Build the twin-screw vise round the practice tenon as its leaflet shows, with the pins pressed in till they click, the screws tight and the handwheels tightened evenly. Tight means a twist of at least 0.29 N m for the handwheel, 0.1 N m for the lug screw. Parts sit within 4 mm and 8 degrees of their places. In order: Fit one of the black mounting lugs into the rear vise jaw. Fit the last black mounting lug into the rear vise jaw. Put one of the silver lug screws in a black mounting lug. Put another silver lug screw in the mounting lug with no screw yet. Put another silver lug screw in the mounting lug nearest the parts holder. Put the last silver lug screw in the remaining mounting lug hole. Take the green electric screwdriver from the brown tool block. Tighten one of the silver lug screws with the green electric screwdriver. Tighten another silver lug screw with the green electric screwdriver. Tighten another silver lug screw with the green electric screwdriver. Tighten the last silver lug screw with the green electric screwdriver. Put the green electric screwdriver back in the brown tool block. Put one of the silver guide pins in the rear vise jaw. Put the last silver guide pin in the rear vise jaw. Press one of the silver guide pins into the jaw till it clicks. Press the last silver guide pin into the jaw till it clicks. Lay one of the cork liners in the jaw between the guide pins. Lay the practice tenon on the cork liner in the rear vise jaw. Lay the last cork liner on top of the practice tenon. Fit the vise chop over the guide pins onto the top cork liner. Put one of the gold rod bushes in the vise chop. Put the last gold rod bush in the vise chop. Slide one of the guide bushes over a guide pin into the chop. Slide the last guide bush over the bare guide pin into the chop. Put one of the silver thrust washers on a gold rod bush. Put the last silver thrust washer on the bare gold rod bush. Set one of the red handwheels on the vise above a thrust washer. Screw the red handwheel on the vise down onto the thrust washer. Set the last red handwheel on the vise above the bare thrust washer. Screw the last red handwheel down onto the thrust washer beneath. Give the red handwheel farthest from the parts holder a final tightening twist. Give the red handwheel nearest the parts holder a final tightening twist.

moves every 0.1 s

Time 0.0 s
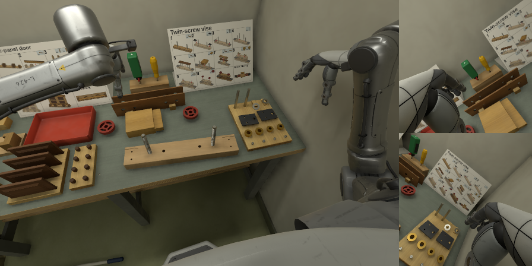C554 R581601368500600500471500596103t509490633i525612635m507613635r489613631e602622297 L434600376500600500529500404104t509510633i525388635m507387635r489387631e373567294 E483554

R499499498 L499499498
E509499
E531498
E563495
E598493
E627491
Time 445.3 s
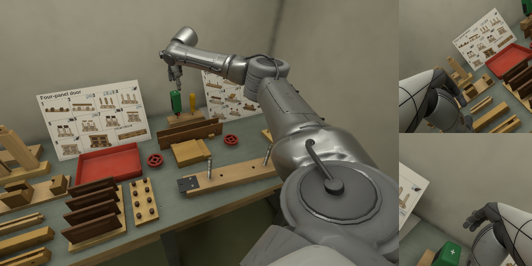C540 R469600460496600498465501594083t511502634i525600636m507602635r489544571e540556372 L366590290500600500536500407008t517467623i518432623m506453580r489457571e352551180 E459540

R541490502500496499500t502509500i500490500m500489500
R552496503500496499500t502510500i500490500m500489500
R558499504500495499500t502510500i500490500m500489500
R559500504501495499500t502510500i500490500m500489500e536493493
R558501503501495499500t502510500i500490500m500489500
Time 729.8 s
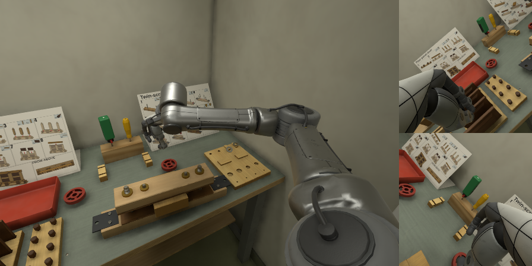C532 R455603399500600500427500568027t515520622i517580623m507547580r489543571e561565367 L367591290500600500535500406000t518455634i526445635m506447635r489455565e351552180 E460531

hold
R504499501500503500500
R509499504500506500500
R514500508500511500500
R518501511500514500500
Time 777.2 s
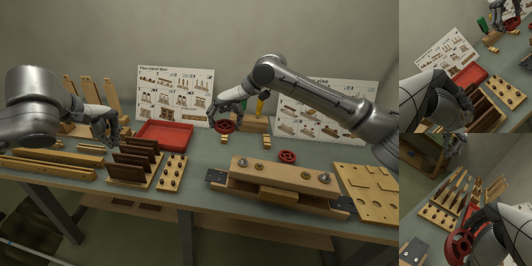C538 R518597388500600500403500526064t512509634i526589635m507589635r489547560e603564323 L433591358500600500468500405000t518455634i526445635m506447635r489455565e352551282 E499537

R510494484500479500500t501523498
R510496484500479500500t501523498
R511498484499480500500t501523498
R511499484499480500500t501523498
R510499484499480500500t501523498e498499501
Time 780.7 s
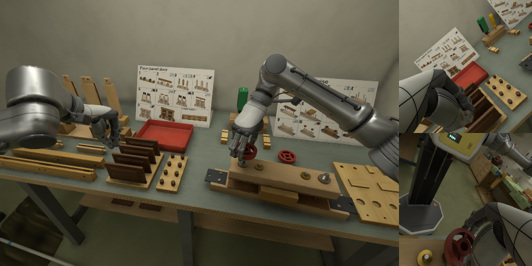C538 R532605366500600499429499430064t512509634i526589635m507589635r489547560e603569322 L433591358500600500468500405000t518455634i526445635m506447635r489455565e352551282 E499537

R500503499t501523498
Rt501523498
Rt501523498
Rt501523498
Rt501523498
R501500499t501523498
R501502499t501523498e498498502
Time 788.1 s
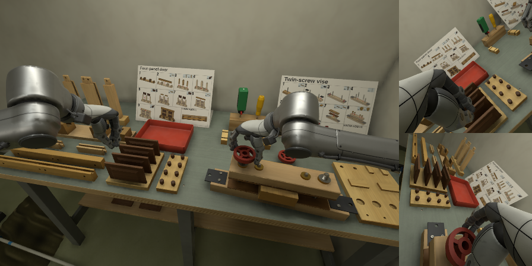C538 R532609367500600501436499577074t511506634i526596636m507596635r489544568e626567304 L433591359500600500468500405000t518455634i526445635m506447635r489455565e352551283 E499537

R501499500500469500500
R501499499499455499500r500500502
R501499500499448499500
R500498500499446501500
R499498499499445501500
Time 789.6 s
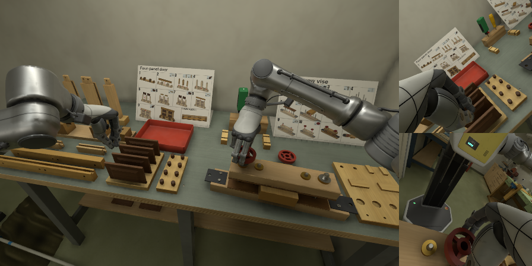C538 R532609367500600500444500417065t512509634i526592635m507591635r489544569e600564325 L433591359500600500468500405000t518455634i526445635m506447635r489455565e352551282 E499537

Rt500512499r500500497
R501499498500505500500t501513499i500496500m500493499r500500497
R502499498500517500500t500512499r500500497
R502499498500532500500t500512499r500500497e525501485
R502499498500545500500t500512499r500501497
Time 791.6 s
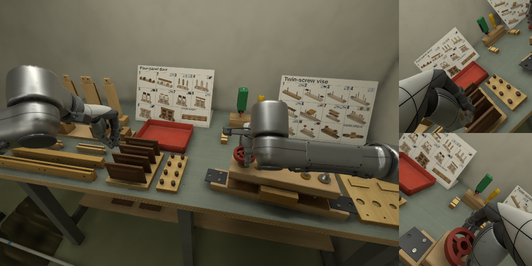C538 R533609367500600501509499600067t512509634i526593636m507593636r488547560e614573314 L433591359500600500468500405000t518455634i526445635m506447635r489455565e352551282 E499537

R502499498500456499500i500502500m500502500e531485476
R502499498500448500500t500498500i500504500m500504500
R501499499500445501500t500498500i500502500m500503500
R501499500499444502500r500499503
R501498500499444502500r500498505
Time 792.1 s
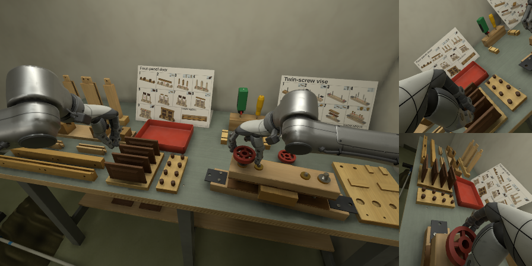C538 R533610367501600499426501567073t511507634i526596636m507596636r488546562e626564304 L433591359500600500468500405000t518455634i526445635m506447635r489455565e352551283 E499537

R501498501500445502500t500499500r501497507
R501497501500445501500r501498507
R499497500499445501500
R499497499499445501500r500500503
R499498498499445501500
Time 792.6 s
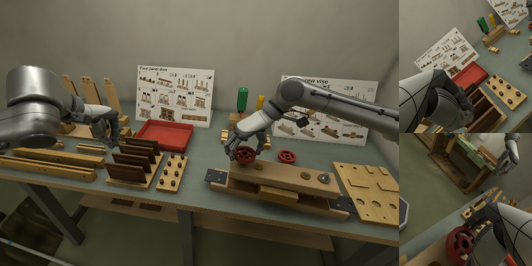C538 R533609367500600501403500478074t511506634i526596636m507597636r489544570e619560312 L433591359500600500468500405000t518455634i526445635m506447635r489455565e352551283 E499537

R499498498499444500500r500500501
R499498498498448500500t500502500i500498500m500497500r500500501
R499498499499456499500t501503500i500496500m500495500
R500498499499475499500i500496500
R500499499499502499500t501503500i500496500m500496500e497497502
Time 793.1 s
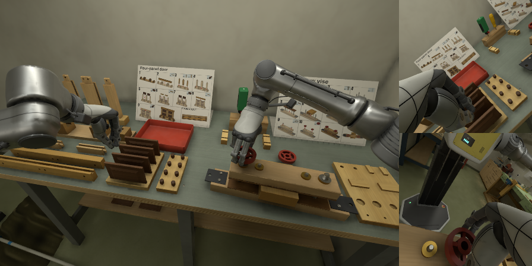C538 R533609367500600499439499421068t512508634i526592636m507593636r489544571e602562324 L433591358500600500468500405000t518455634i526445635m506447635r489455565e353551282 E499537

R501499498500527499500t500501500i499500500m500499500e519496489
R502499498500544500500t500505500i499499500m500498499r500500499
R502499498501553500500t500510500i499497500m500496499r500500497
R502500499501556501500t500512500i500495500m500495499
R501499499501556501500t500511499i500493500m499493499r500500497e537490468
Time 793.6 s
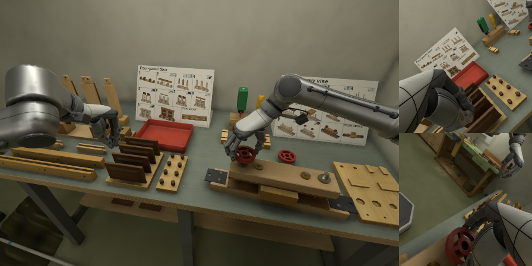C538 R532609367501600499402501481065t512511634i526592636m507592635r489544569e617560314 L433591359500600500468500405000t518455634i526445635m506447635r489455565e352551282 E499537

R502500500501556501500t500510499r500500497
R501500499501555501500t500509499m499492499r500500497
R501499499502554501500t500509499r500500497
R501499499502553501500t500509499r500501497
R501499499502554501500t500509499m500493499r500501497
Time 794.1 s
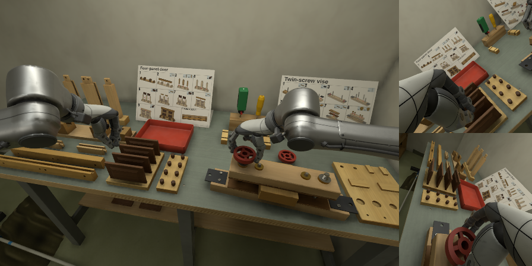C538 R533610367500600499434501575065t512511634i526592636m507592635r489544564e627559304 L433591359500600500468500405000t518455634i526445635m506447635r489455565e352551283 E499537

R501499499502555500500t500509500r500501497
R501499499501556500500t500509500
R501499499501552500500t500506500i499496500m500496500
R501499499501544499500t500501500i500499500m500499500r500500501
R501499499501527499500t500500499i500501500m500501500
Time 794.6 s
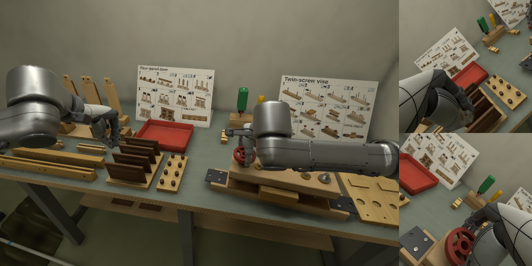C538 R533610367499600501515499599066t512509634i527592636m508592635r489545562e616570314 L433591359500600500468500405000t518455634i526445635m506447635r489455565e352551283 E499537

R501498499500500499500t500499500
R502499498500475499500i500502500m499501500
R502499498500457499500t500499500m500502500e529485477
R502499499500448500500t500498500i500504500m500504500
R501499499499444501500t499497500i500502500m500503500r500499502
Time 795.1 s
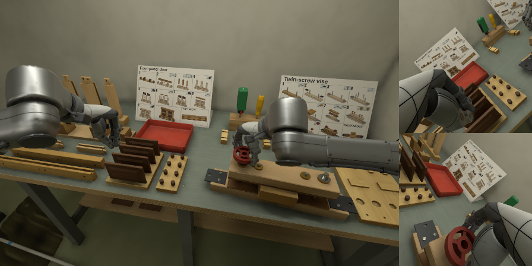C538 R533610367501600500460500592072t511507634i527596636m507596635r489545563e622566308 L433591359500600500468500405000t518455634i526445635m506447635r489455565e352551283 E499537

R501499499500444501500i499501500r500499504
R501498500500445502500r500499506
R501498500500447502500r500499505
R500497500499447502500r500500504
R499497500499447502500r500500502
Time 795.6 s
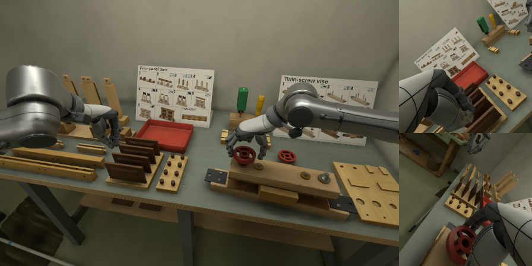C538 R533610367501600500402501521075t511505634i526596636m507597635r489544570e625555306 L433591359500600500468500405000t518455634i526445635m506447635r489455565e352551283 E499537

R498497500499446502500
R499498499499445501500r500500501
R499497499499444501500
R498498499499446500500t500503500i500499500m500498500r500500501
R498498499499453500500t501505500i500496500m500495500e457503528
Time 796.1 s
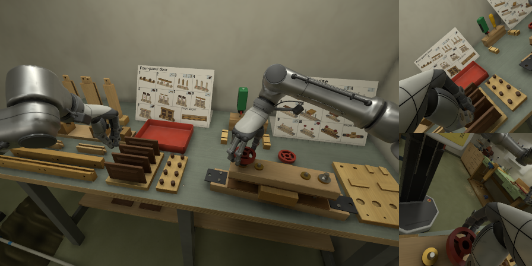C538 R533610367500600500426500433073t511506634i526595636m507596635r489544571e608560320 L433591359500600500468500405000t518455634i526445635m506447635r489455565e352551282 E499537

R498498499499464500500t501505500m500495500
R500498499500480500500t501504500i500496500m500495500
Ri499500500m500499500
Rt500507500i500499500m500498500r500500498
Rt500512500i500497500m500496499r500500497
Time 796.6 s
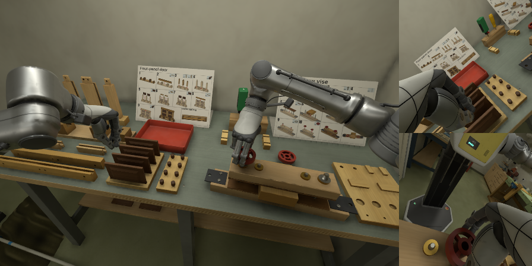C538 R533610367500600499444499417066t512510634i525593636m507592636r489544570e600560325 L433591358500600500468500405000t518455634i526445635m506447635r489455565e352551282 E499537

R500499499500502500500t500512500i500496500r500500497
R499500499500513500500t501513499i499494500m500494499r500500497
R499500498500528500500t500512499r500500497e521498488
R499500498500542501500t500512499r500500497
R500500499500550501500t501513500r500500497
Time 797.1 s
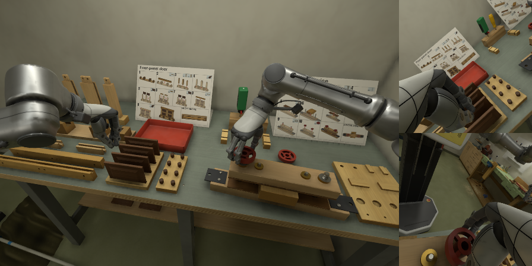C538 R532609367501600499414500449065t512510634i526591636m507591635r489544565e608559321 L433590359500600500468500405000t518455634i526445635m506447635r489455565e352551282 E499537

R500500499501554501500t501513500i499496500r500501497
R500500499501555501500t501513500r500501497
R501500500501554501500t501513499r500501497e530486472
R501501500501553501500t501513499r500501498
R500500499501552501500t501512499
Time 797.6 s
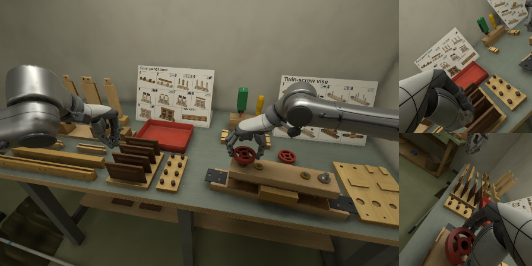C538 R533610367501600499405501532065t512511634i526592636m507592635r489545561e625554307 L433591359500600500468500405000t518455634i526445635m506447635r489455565e352551283 E499537

R500500499502552501500t500512499r500502499
R500500499502553500500t500512499
R500500499501555500500t500512499
R500500500501556500500t500512499m500493499
R500500500501555500500t500509500m500495500
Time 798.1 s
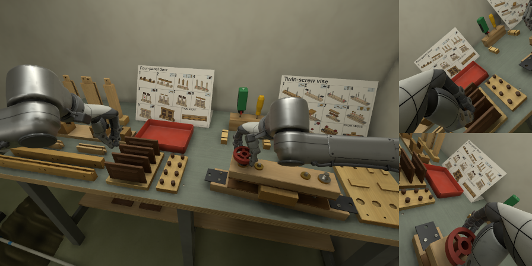C538 R532610367499600500479500598065t512511634i526592636m507592635r489547560e623562308 L433591359500600500468500405000t518455634i526445635m506447635r489455565e352551283 E499537

R500500500501548499500t500504500i500498500m500498500
R501499500501537498500t500501500i500501500m500501500
R501499499500511498500t500499500
R501500499500484498500i500502500m500501500
R502500499500463499500m500501500
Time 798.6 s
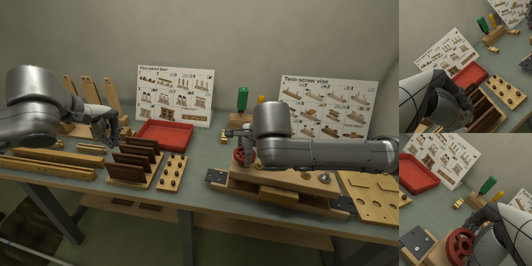C538 R532610367499600500508500600068t512509634i526593636m507593635r489547560e616567314 L433591359500600500468500405000t518455634i526445635m506447635r489455565e353551282 E499537

R503499499500451499500t500498500i500503500m500503500e532484473
R503499499500446500500m500503500
R502499500500444501500i500501500r500500501
R501499500500446501500t500498500r500498505
R501498501500448501500
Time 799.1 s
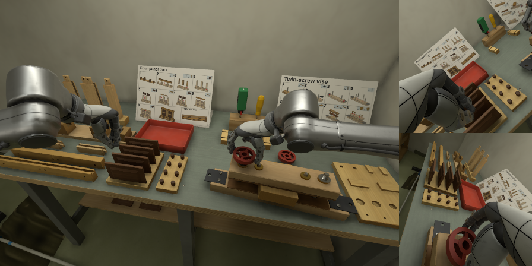C538 R532610367501600500421501561073t511506634i526596636m507597635r489546563e627557304 L433591359500600500468500405000t518455634i526445635m506447635r489455565e352551283 E499537

R501498501500449501500r500499506
R501498501500449501500r500499506
R500498499499447501500i500501500r500499505
R499498499499445501500
R498497499499444501500r500499502
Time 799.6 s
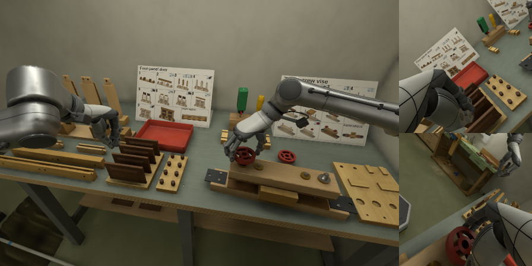C538 R533610367499600500403500474074t511506634i526596636m507597635r489544570e618555313 L433591359500600500468500405000t518455634i526445635m506447635r489455565e352551283 E499537

R498498499499444500500i500501500
R499498498499449499500t501503500i500497500m500496500e454505532
R499498498499457499500t501504500m500495500
R499498498499480499500t501504500i500496500m500495500
R500499498499507499500t501504500i500496500m500497500
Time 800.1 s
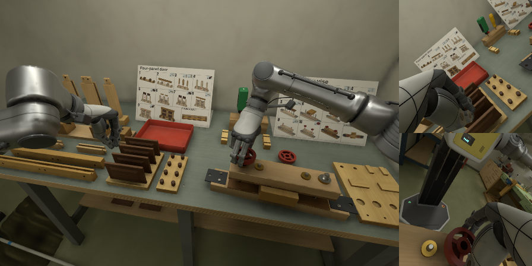C538 R532610367500600499437499422068t512508634i526593636m507592635r489543571e602558324 L433591358500600500468500405000t518455634i526445635m506447635r489455565e352551282 E499537

R501499498500531500500t500503500i500501500m500499500e523497486
R502499498500546500500t500507500i499499500m500498500r500500498
R502499498500553500500t500511500i499497500m500495499r500500497
R501499498500555501500t500512500r500500497
R501499498501554501500t500512499i500495500m500493499r500500497e534486471
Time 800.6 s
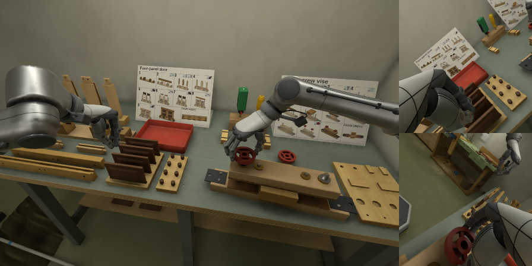C538 R532610367501600499401501485065t512510634i525592636m507591635r489543569e618555313 L433591359500600500468500405000t518455634i526445635m506447635r489455565e352551282 E499537

R501500498501552501500t500512499r500500497
R500499498501550501500t500511499r500500497
R499499497501550502500t500511499i499494499r500500497e513515486 Le500502502
R499499497502550501500t500511499r500501497
R499499498502552501500t500511499i500495500r500501497e495534503
